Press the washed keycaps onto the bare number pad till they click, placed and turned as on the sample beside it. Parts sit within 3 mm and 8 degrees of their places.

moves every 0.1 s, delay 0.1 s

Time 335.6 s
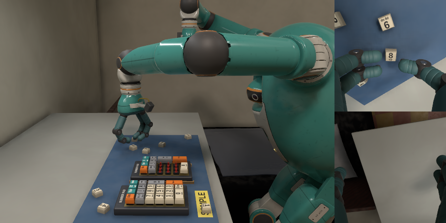C514 R521530551500600500489500401126t500425646i512574647m488574647e547485619 L474575464500600499432499427021t500519630i512482631m488482631e521508406

L500512499
L500507500t500496500i500504500m500505500
L500503500i500505500
Lt500496500i500505500m500505500
Lt500496500i500505500m500505500
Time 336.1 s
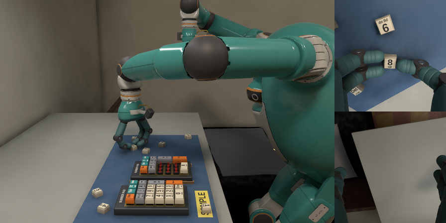C514 R521530551500600500489500401126t500425646i512574647m488574647e547485619 L474579463500600499432499426014t500516630i512485631m488486631e520510406

Li500505500m500505500
Lt500501499i500501499m500501499
Lt500498498i500502498m500503498
Lt500497497m500503497
Lt500496498i500503499m500504498
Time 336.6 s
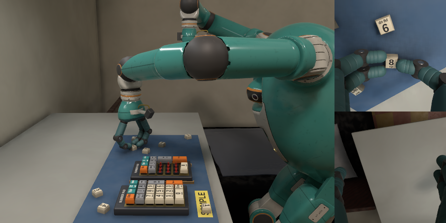C514 R521530551500600500489500401126t500425646i512574647m488574647e547485619 L474579463500600499432499426011t500516630i512487631m488487631e521510406

L500495500
L500488499500502500500
L502482495500509500500i500503498
L506479489500518500500
L510479481500530500500
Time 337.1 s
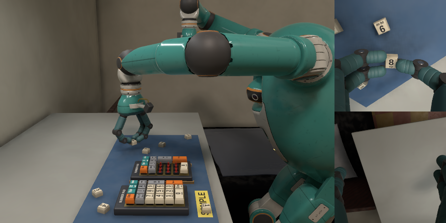C514 R521530551500600500489500401126t500425646i512574647m488574647e547485619 L475573461500600499425499433011t500516630i512487631m488487631e521508405

L512481475500539499500
L513486472500544499500
L514492471500546499500e522490478
Re500500500 L515497470500547499500
L514499471500547499500
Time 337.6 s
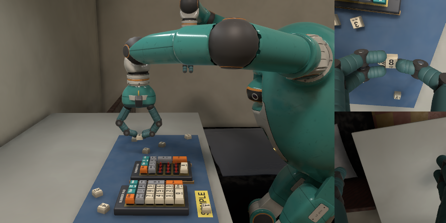C514 R521530551500600500489500401126t500425646i512574647m488574647e547484619 L482565447499600499400499505011t500516630i512487631m488487631e531503394

L515501471500547499500
L514499470500548499500
L515501470500547499500
L514501471500547499500
L514503472500546499500
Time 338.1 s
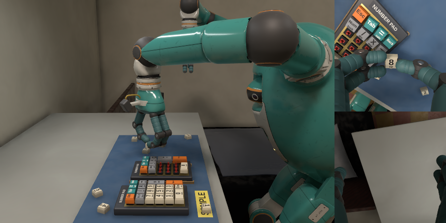C514 R521530551500600500489500401126t500425646i512574647m488574647e547485619 L490566431500600499441500581011t500516630i512487631m488487631e545500383

L513506473500543499500
L510507479500534500500
L507506485500525500500
L504503492500513500500
L501501498500504500500
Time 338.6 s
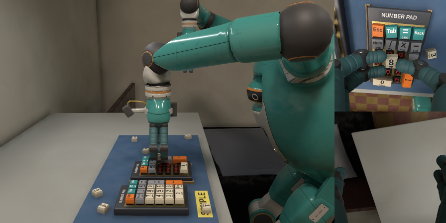C514 R521530551500600500489500401126t500425646i512574647m488574647e547485619 L495568419499600499501501600011t500516630i512487631m488487631e556498378

L500500500
hold
L500500500
L500504500m500503498
L500508500t500497499
L500508500i500502499
L500506500
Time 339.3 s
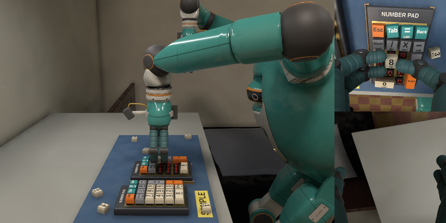C514 R521530551500600500489500401126t500425646i512574647m488574647e547485619 L496570419499600499502501600011t500516630i512487631m488487631e556498377

L500505500m500503499
L500504500t500498499m500502499
Lt500499500i500501500m500501500
L500501500t500501500i500499500m500499500
Lt500503500i500498500m500498500
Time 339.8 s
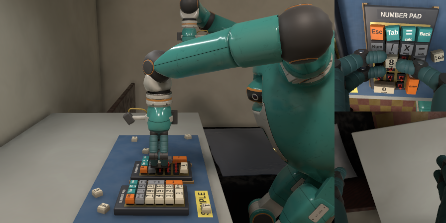C514 R521530551500600500489500401126t500425646i512574647m488574647e547485619 L496573419499600499502501600011t500516630i512487631m488487631e556499377

Lt500504500i500496500m500496500
Lt500504500i500495500m500495500
Lt500502500
Li500497500
Li500499500
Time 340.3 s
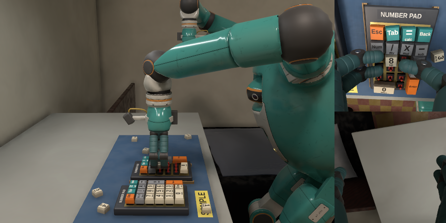C514 R521530551500600500489500401126t500425646i512574647m488574647e547485619 L496573419499600499502501600020t500520630i512483631m488483631e555499377

hold
L500499500
L500497499497500500500e497498502
L500494495492500500500i500499500e495497503
L500493487486500500500
L500495479482500500500t500499500
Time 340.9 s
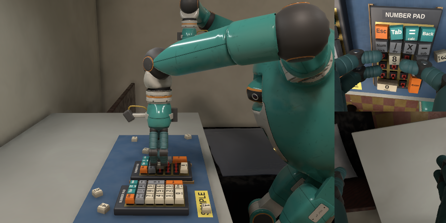C514 R521530551500600500489500401126t500425646i512574647m488574647e547484619 L496571417499600491502509600022t500520630i512482631m488482631e555498378

L499495480481500500500
L499496486482500501500
L499502493488500501500
L500508499
L501512501
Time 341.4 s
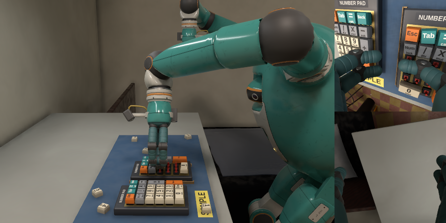C514 R521530551500600500489500401126t500425646i512574647m488574647e547484619 L495570409498593464502536593021t500519630i512481631m488482631e550500380

L501516501t500501500
L501516500
L501514498499500498500t500506504
hold
Lt500509506
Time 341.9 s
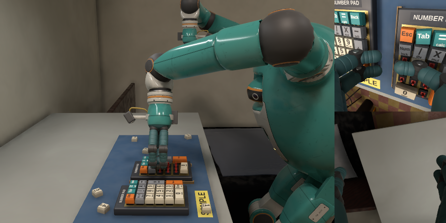C514 R522530551500600500489500401126t500425646i512574647m488574647e547485619 L495571410498594466502534594015t500514625i512481631m488482631e549500380

L501511497t500510507
L501500497t500512507
L500490499498500499500t500512507
L497489510504502499500t500510505
L495491523511504499500t500501500
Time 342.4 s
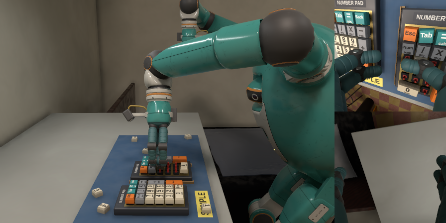C514 R521530551500600500489500401126t500425646i512574647m488574647e547485619 L495569410499594467502533594026t500525632i512481631m488482631e550500380

L492495535519507498500t500495497
L488497544524510497500t500494497e494498504
L486502551518511498500
L486505556509511500500t500498499
L487510556503511500500
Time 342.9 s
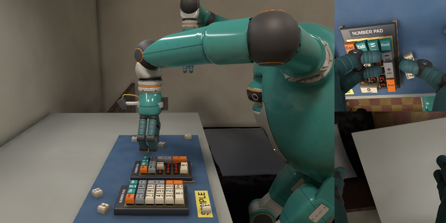C514 R521530551500600500489500401126t500425646i512574647m488574647e547485619 L490568434500600498519502598022t500521630i512481631m488482631e545500383

L487514551501510500500
L490515540501508500500
L493513528500505500500
L497508515500503500500
hold
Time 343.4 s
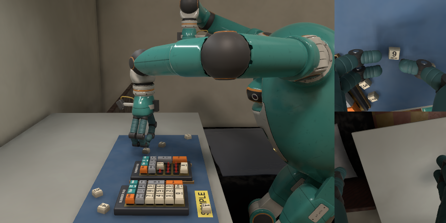C514 R521530551500600500489500401126t500425646i512574647m488574647e547485619 L484574456500600499534501594021t500520630i512481631m488482631e528508396

hold
hold
L500507501
L501513501500501500500
L501513501
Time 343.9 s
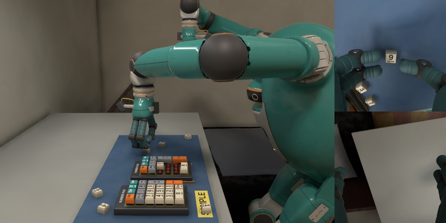C514 R521530551500600500489500401126t500425646i512574647m488574647e547485619 L484576457500600499534500594021t500520630i512481631m488482631e528509397

L500508500t500496500i500504500m500505500
Lt500495500i500505500m500506500
Li500505500
Lt500496500i500505500m500506499
Li500505500m500506499
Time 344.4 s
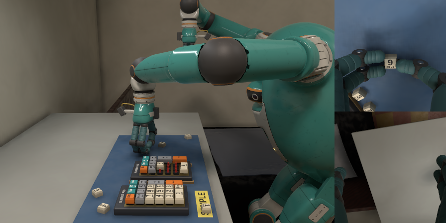C514 R521530551500600500489500401126t500425646i512574647m488574647e547485619 L484579457500600499535501594012t500516630i512486631m488487631e527511397

Lt500501499i500501499m500502499
Lt500498497i500502498m500503497
Lt500497497i500502498
Lt500496498i500503499m500504498
L500495500
L501488498
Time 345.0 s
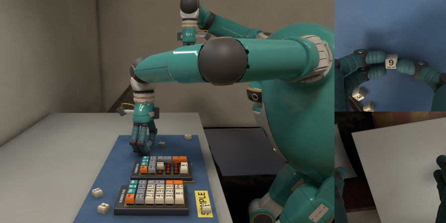C514 R521530551500600500489500401126t500425646i512574647m488574647e547485619 L484579457500600499535501594012t500516629i512487631m488488631e527511397

L504482489500497500500
L508478479500494500500
L512475465500490500500e526479478
L515477454500487500500
L517486450500485500500
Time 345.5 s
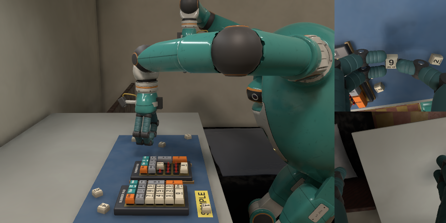C514 R521530551500600500489500401126t500425646i512574647m488574647e547484619 L488569447500600499527501596012t500516629i512487631m488488631e535504390

L518499452500485500500
L514505461500488500500
L510509472500492499500
L505507486
L501502496499499500500
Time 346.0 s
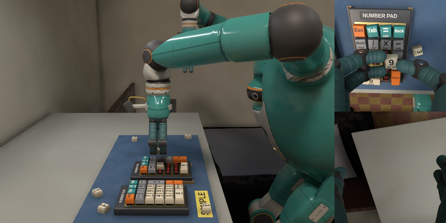C514 R521530551500600500489500401126t500425646i512574647m488574647e548484619 L496568425500600500503500600012t500516629i512487631m488488631e553498379

hold
hold
L499504500500502500500
L499508499500504500500t500497499m500503499
L499509500
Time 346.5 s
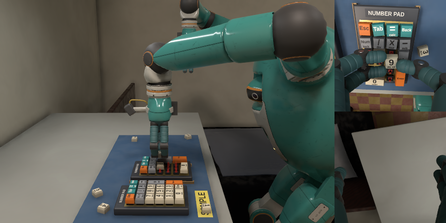C514 R521530551500600500489500401126t500425646i512574647m488574647e548484619 L496569424500600499503501600012t500516629i512487631m488488631e553498379

L500507500i500502499
L500505500
L500503500t500498499m500502499
L500502500t500499500i500501500m500501500
Lt500501500i500499500m500499500
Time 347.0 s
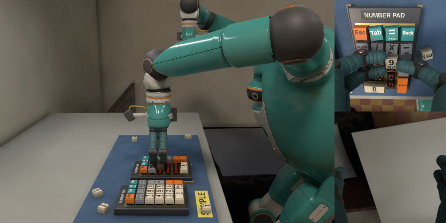C514 R521530551500600500489500401126t500425646i512574647m488574647e548484619 L495573423500600499506501600012t500516630i512487631m488488631e553499379

Lt500503500i500497500m500498500
Lt500504500i500496500m500496500
Lt500505500i500495500m500495500
hold
Lt500503500i500498500m500496500
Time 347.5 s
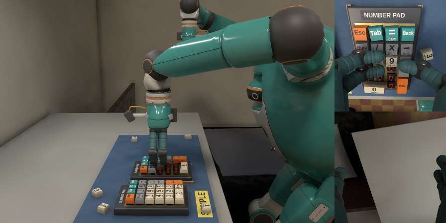C514 R521530551500600500489500401126t500425646i512574647m488574647e547484619 L495573423500600499506501600018t500520629i512484631m488485631e553499379

hold
hold
Lt500500501m500500501
L500497498497500500500t500499500m500501500
L500494495492500501500
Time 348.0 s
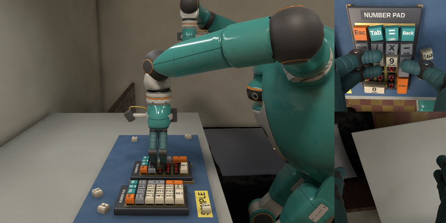C514 R521530551500600500489500401126t500425646i512574647m488574647e547484619 L496573423500600499506502600023t500522630i512482631m488482631e553499379

L499493487487500501500t500498500i500499500m500499500
L498494480482500501500t500498500m500499500
L498495481481500501500
L499497486482500501500
L500502493488500501500m500500499
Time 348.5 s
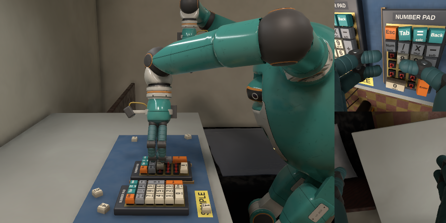C514 R521530551500600500489500401126t500425646i512574647m488574647e548484619 L495569414498596471505530595022t500520630i512481631m488481631e549500380

L500508499
L501512501
L501516501
L501515500
Lt500505504
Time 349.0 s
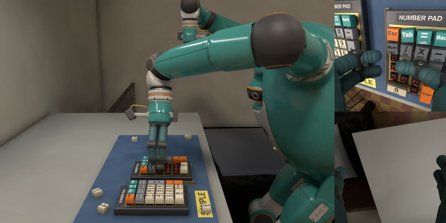C514 R522530551500600500489500401126t500425646i512574647m488574647e548484619 L495571415496594465505535594016t500514626i512481631m488482630e547502382

Lt500508506
Lt500509506
L500511497t500510506
L500501497t500511507
L499491497498500498500t500512507
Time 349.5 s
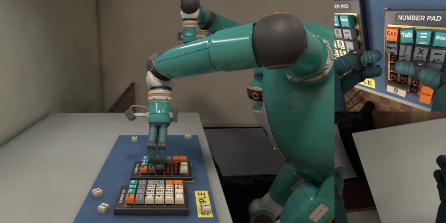C514 R522530551500600500489500401126t500425646i512574647m488574647e547484619 L495571414497594466505534594017t500516627i512481631m488482630e547502381

L494489492504502498500t500510505
L488491484511504498500t500501500
L481495473519506497500t500495497
L473497465524507497500t500494497
L468501461518508499500
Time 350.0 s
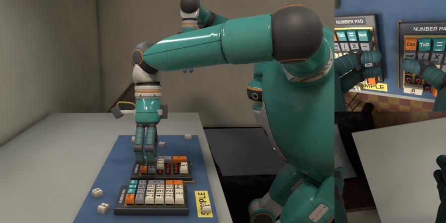C514 R521530551500600500489500401126t500425646i512574647m488574647e548484619 L488567406500599486513513598024t500523631i512481631m488482630e552499379

L467505461509510500500t500498499e489506505
L469511463503510500500
L471513466500509500500
L478514472499507500500
L484514480499505501500
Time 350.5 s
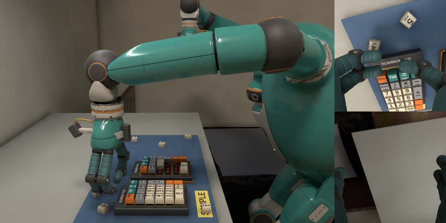C514 R521530551500600500489500401126t500425646i512574647m488574647e547485619 L472571386501600500529500596021t500520630i512481631m488482630e546503382

L491508489
hold
L500500500
hold
L500501500
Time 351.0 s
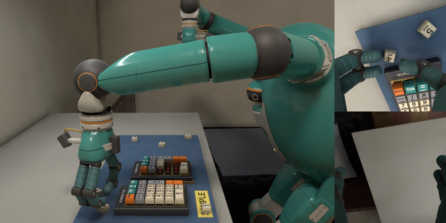C514 R521530551500600500489500401126t500425646i512574647m488574647e547485619 L468574382499600500532501595021t500520630i512481631m488482630e542506384

L500506499500501500500
L500511499
L500511500
L500507500t500496500i500505500m500504500
L500504500m500505500
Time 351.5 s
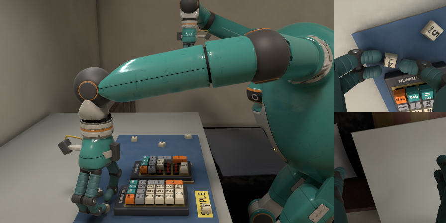C514 R521530551500600500489500401126t500425646i512574647m488574647e547485619 L468578382499600500533501594021t500520630i512481631m488482630e542508384

Lt500496500i500505500m500505500
Lt500496500i500506500m500505500
Li500506500m500505500
Lt500501499i500501499m500501500
Lt500499498i500502498m500501499
